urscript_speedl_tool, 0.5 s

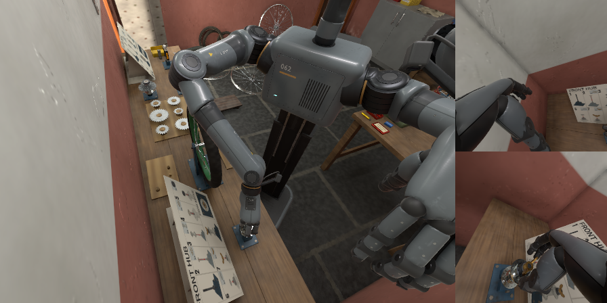R 116 724 250, 0 100 -1, -9 -1 -100, 48, tips 17 14 124, 26 79 125, 6 79 125, -13 40 67. L 211 251 94, 0 100 0, 56 0 83, 96, tips 17 13 122, 29 -106 123, 6 -107 125, -18 -107 121. Base. Camera 892, 4 79 62, 100 -5 0

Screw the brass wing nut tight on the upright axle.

speedl(in_tool([0.003, 0.001, 0.000, 0.00, 0.00, -0.68]), a=5) # right
rq_move(153) # right
set_thumb([-0.002, 0.010, 0.000]) # right
set_index([0.001, -0.010, 0.000]) # right
set_middle([0.000, -0.012, 0.000]) # right
set_ring([0.000, 0.000, 0.000]) # right
speedl(in_tool([0.000, 0.000, 0.000, 0.00, 0.00, 0.00]), a=5) # left
rq_move(0) # left
set_thumb([0.000, 0.000, 0.000]) # left
set_index([0.000, 0.000, 0.000]) # left
set_middle([0.000, 0.000, 0.000]) # left
set_ring([0.000, 0.000, 0.000]) # left
set_base([0.000, 0.000, -0.002])
